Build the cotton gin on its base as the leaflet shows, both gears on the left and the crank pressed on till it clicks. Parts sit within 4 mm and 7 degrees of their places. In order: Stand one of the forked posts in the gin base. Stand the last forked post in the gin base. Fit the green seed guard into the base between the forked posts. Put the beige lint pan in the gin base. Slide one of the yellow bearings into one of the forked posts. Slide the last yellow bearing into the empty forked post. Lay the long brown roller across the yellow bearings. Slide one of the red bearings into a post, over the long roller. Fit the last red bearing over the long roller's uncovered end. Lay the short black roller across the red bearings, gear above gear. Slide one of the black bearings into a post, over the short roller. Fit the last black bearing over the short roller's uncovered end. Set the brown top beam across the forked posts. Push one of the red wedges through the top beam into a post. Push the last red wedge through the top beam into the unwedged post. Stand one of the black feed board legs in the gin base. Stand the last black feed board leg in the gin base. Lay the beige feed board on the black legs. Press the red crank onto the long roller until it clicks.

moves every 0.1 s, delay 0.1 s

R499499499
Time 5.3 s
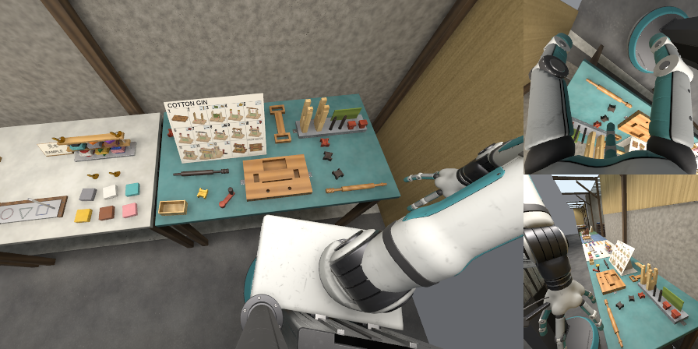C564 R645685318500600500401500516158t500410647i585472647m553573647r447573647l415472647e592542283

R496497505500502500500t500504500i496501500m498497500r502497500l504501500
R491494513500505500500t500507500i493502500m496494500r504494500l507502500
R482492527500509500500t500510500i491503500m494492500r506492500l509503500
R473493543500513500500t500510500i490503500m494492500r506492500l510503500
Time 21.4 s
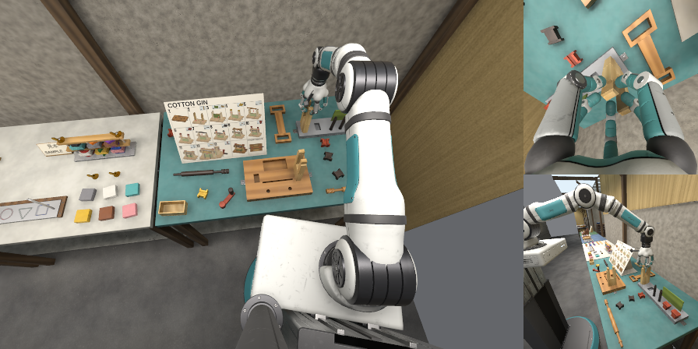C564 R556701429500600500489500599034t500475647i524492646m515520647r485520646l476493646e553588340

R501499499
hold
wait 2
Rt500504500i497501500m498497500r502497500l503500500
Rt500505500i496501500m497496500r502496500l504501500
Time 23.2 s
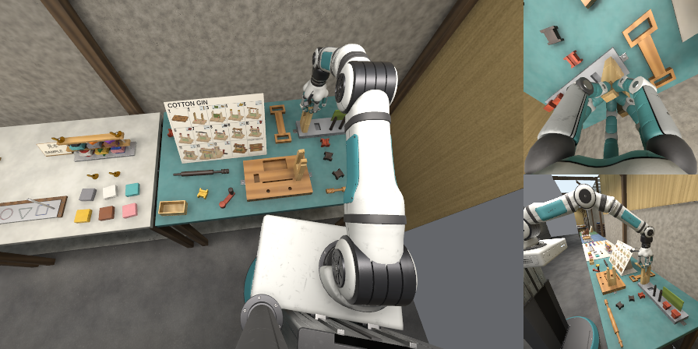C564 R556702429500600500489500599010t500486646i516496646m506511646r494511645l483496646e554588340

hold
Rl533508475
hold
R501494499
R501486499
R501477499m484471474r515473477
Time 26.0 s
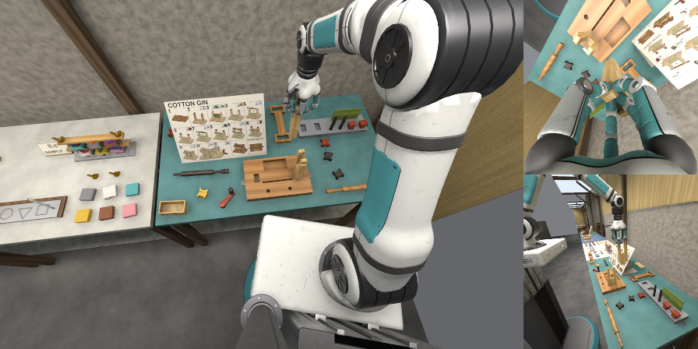C564 R531655385500600501505499600010t500486646i516495646m507510646r494510645l483495646e545538299

R485493471
R491499482500502501500
R496501492m488471476r511474480l535507473
R500499497
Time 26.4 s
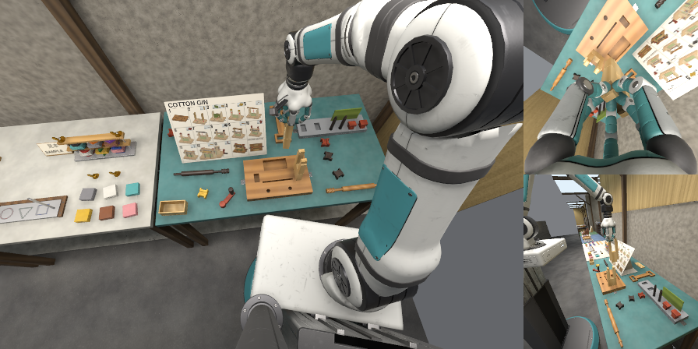C564 R524651372500600501509499600010t500486646i516495646m507510646r494510645l483495646e544533289

hold
hold
B502499505
B508495518
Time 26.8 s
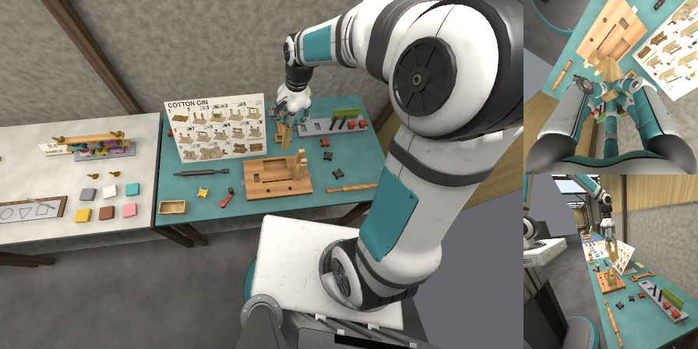C564 R524652372500600500509500600010t500486646i516495646m507510646r494510645l483495646e544533288

Rr510475481 B517490535
B525486549
B529483557
B529483559
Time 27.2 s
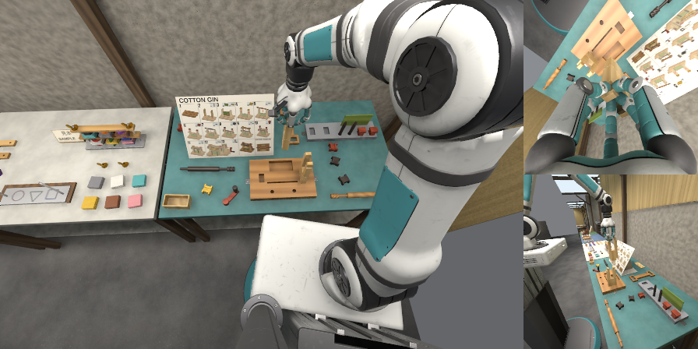C564 R524651372500600501509500600010t500486646i516495646m507510646r494510645l483495646e544533289

Rt500526481m489471476r509475481 B526485554
B521488543
B513493527
B504498511
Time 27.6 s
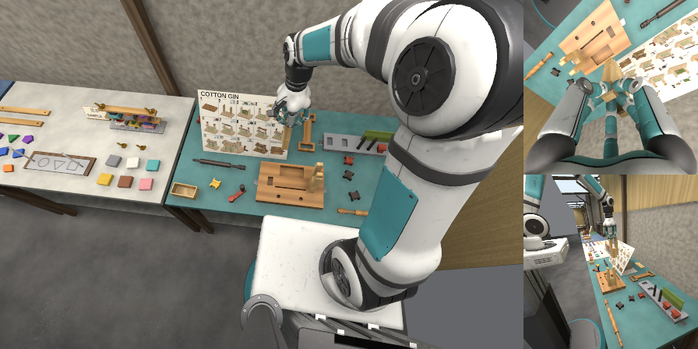C564 R523652371500600500509500600010t500486646i516495646m507510646r493510645l483495646e543533287

hold
Rm490471477r509475482l535507472
hold
hold
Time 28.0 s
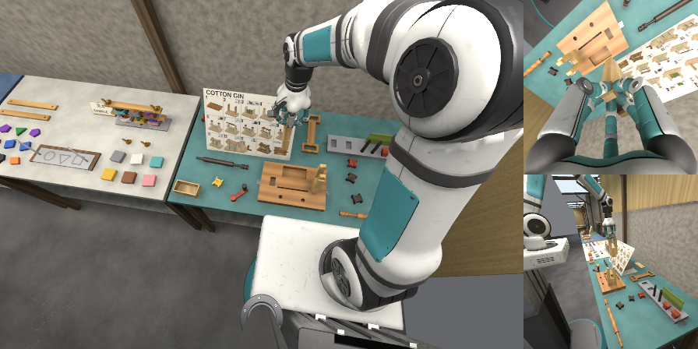C564 R523651371500600501509500600010t500486646i516495646m507510646r493510645l483495646e544533288

hold
hold
hold
Rr508475483
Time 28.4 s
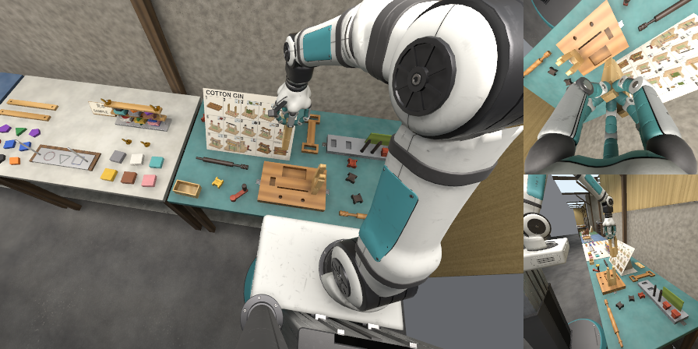C564 R524652372500600500509500600010t500486646i516495646m507510646r493510645l483495646e544533288

R501501499
R501506499e500508501
R501513499e500516499
R501519498t501526481m491471478r507475483e500521500
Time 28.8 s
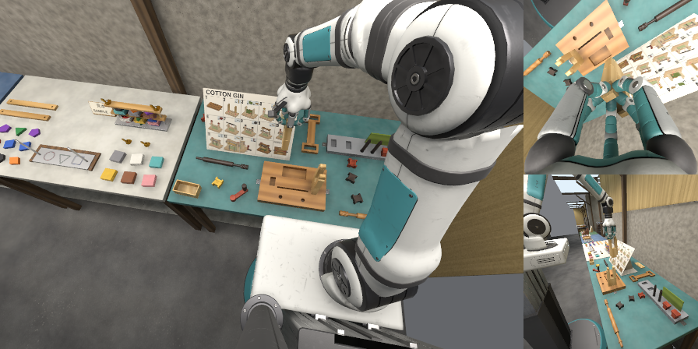C564 R524652372500600500509500600010t500486646i516495646m507510646r493510645l483495646e544533289

R501523499e500521502
R501523499e499521502
R501521499e500521501
R501519498e500520500
